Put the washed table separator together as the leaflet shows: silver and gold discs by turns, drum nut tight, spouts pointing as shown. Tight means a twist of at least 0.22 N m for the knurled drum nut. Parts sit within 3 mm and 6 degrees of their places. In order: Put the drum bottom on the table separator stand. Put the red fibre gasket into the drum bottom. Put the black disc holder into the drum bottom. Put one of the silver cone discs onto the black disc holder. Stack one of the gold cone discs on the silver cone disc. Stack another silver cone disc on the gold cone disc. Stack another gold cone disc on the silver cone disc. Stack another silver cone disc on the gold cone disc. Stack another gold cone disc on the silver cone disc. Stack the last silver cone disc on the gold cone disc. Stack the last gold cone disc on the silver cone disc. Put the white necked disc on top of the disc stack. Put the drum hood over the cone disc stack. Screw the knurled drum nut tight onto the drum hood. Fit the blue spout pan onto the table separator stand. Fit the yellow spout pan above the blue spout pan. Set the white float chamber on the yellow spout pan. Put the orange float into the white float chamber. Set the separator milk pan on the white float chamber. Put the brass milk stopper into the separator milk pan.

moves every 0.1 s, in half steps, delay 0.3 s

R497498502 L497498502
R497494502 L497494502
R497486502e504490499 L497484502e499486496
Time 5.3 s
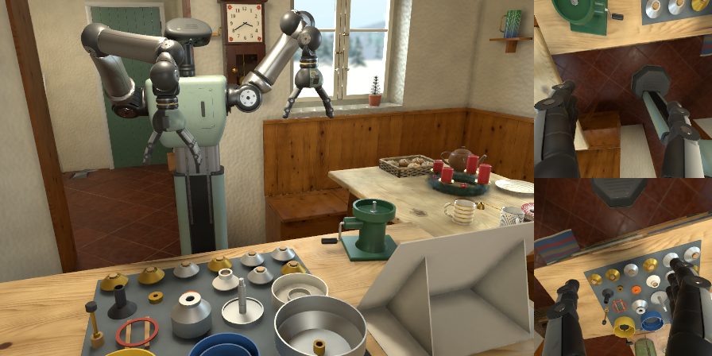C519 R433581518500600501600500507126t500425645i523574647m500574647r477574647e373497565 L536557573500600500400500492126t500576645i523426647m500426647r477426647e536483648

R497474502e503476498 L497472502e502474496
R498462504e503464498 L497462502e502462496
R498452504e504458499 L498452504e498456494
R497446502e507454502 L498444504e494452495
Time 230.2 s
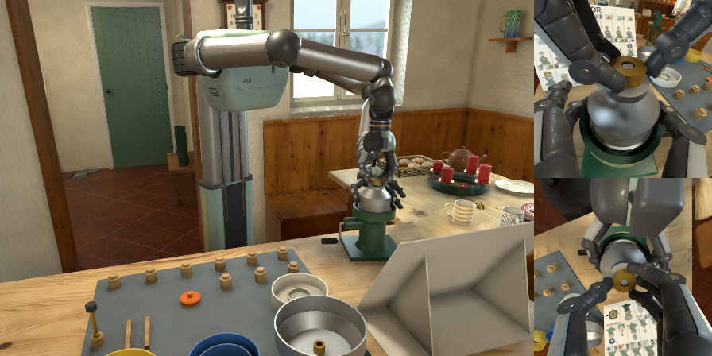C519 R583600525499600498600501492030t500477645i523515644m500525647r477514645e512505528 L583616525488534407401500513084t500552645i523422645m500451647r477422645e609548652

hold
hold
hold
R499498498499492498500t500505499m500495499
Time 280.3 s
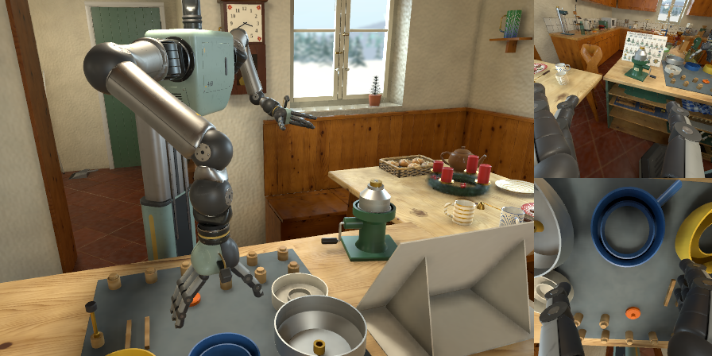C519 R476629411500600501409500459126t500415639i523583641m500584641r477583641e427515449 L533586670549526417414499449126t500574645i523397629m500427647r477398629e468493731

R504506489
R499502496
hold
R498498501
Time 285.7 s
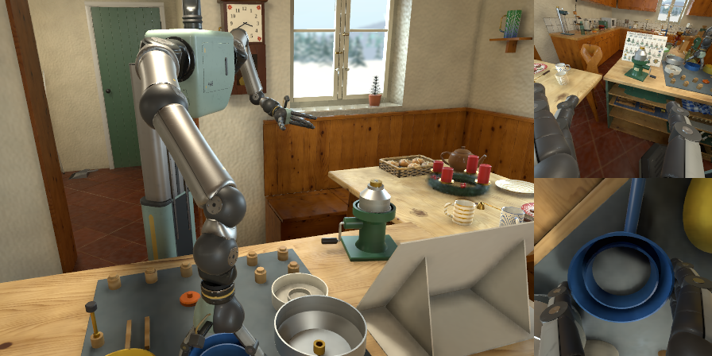C519 R478648398499600500403499525126t500417640i523571647m500578645r477573646e447534454 L533586670549526417414499449126t500574645i523397629m500427647r477398629e468493731

Rt500523508i500487503m500487504r500487504
Rt500525509i500486503m500485505r500485503
Rr500486503
Ri500488503r500487503
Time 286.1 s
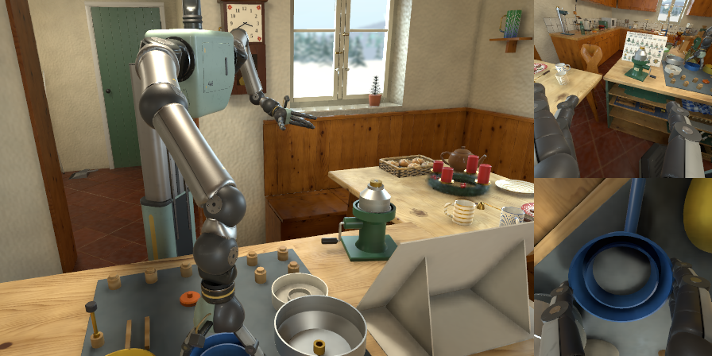C519 R478648398500600500403500525126t500420642i523570647m500576646r477572647e447534454 L533586670549526417414499449126t500574645i523397629m500427647r477398629e468493731

R498500501500500500500
hold
hold
R498480501
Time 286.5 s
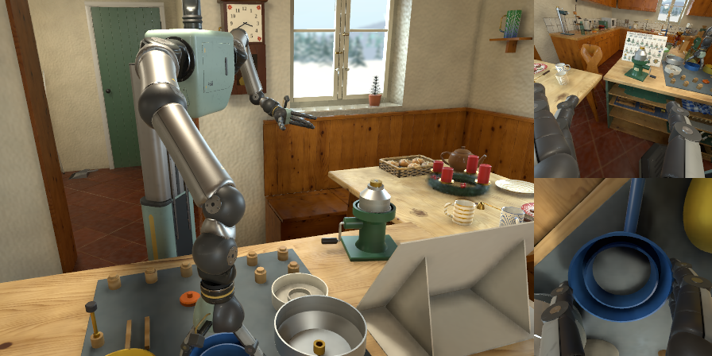C519 R478648398500600500403500525126t500419642i523570647m500575646r477570647e447534454 L533586670549526417414499449126t500574645i523397629m500427647r477398629e468493731

R500454503
R503426510
R506406521
R513398536
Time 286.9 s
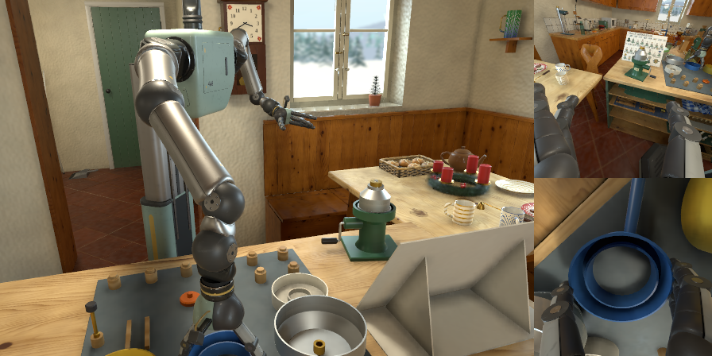C519 R478645398500600500403500525126t500419642i523570647m500575646r477571647e446533453 L533586670549526417414499449126t500574645i523397629m500427647r477398629e468493731

R521406550500498500500
R531416562501488502500
R536426573501478502500
R541440579501470502500
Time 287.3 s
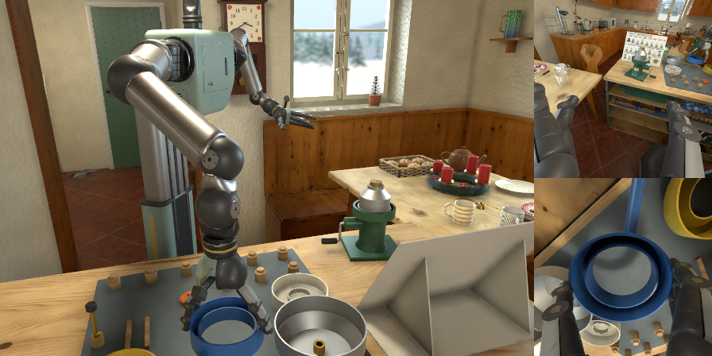C519 R481626403500600499403500526126t500419642i523570647m500575646r477571647e435520449 L533586670549526417414499449126t500574645i523397629m500427647r477398629e468493731

R545450587502466499500
R544460590502464499500
R543466588501462502500
R546470589501462502500
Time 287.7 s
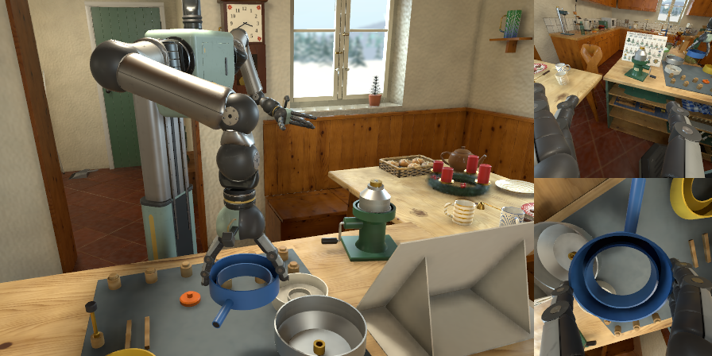C519 R490611419500600499400500508126t500419642i523570647m500575646r477571647e428513449 L533586670549526417414499449126t500574645i523397629m500427647r477398629e468493731

R545476584500464500500e534482504
R547476580502462499500e538472503
R547474577502462499500e546466507
R546476573501464502500e553468510
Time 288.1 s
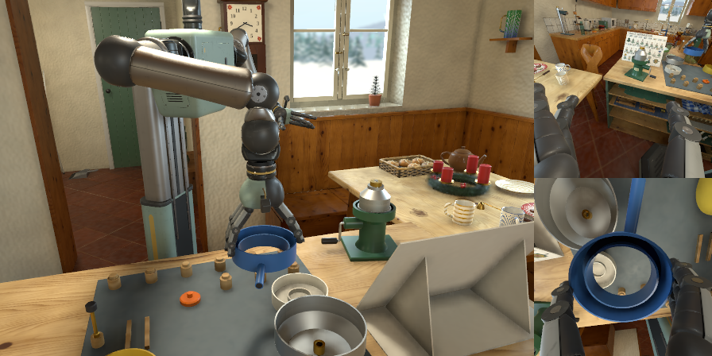C519 R500604438500600499402500480126t500419642i523570647m500575646r477571647e430511449 L533586670549526417414499449126t500574645i523397629m500427647r477398629e468493731

R548474572501464502500e554476511
R550474568500464500500e561472516
R553474568500462500500e564466521
R555472561502462499500
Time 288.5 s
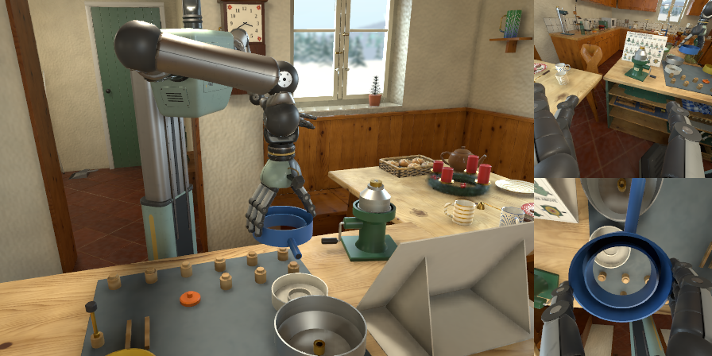C519 R510600455500600500412500453126t500419642i523570647m500575646r477571647e440504450 L533586670549526417414499449126t500574645i523397629m500427647r477398629e468493731

R555472558502462499500
R558472556500464500500
R561472556500464500500t500525508i500487503m500487504e572462540
R563472552500462500500e572458548
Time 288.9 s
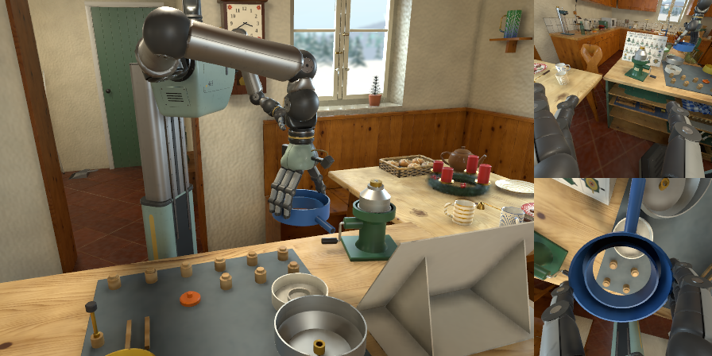C519 R522594469500600500429500430126t500419642i523570647m500575646r477571647e453498454 L533586670549526417414499449126t500574645i523397629m500427647r477398629e468493731

R566470550500462500500
R566474550500464500500
R569474550502464499500
R568480551502464499500
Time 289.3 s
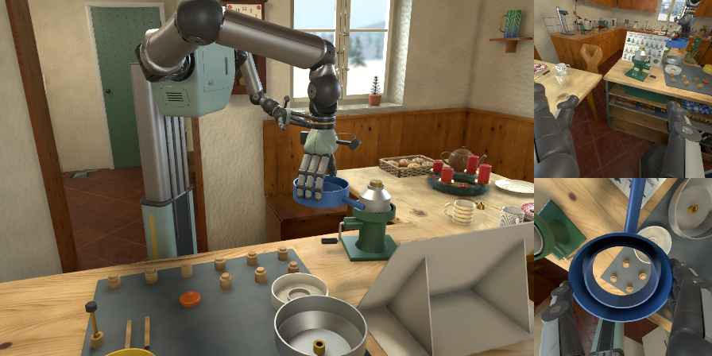C519 R536589481499600500451499413126t500419642i523570647m500575646r477571647e468491462 L533586670549526417414499449126t500574645i523397629m500427647r477398629e468493731

R571484556499462498500
R571490562499462498500
R570496565500464500500
R571502569500464500500
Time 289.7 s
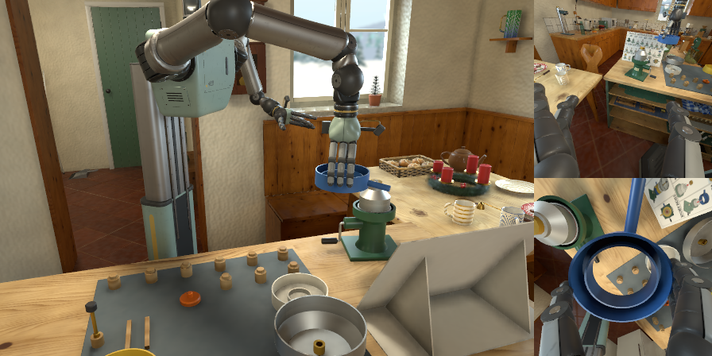C519 R552584493499600500477500403126t500419642i523570647m500575646r477571647e482488474 L533586670549526417414499449126t500574645i523397629m500427647r477398629e468493731

R573508575500464500500
R568516574500466500500
R563524575500468497500
R551534562500476497500
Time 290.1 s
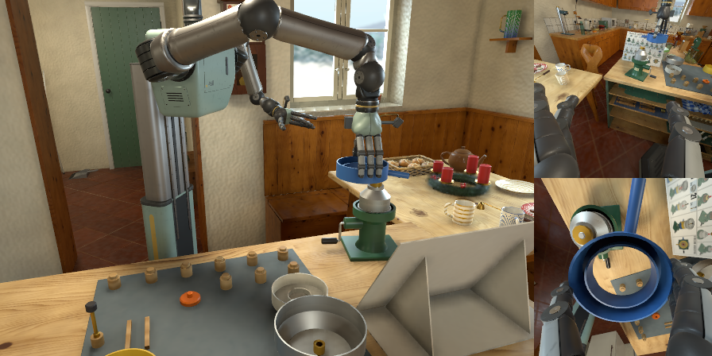C519 R569584508499600500506500400126t500419642i523570647m500575646r477571647e497489492 L534586671549526417414499449126t500574645i523397629m500427647r477398629e468493731

R532544541499488498500
R513546517500494497500
R500542503
R496528495
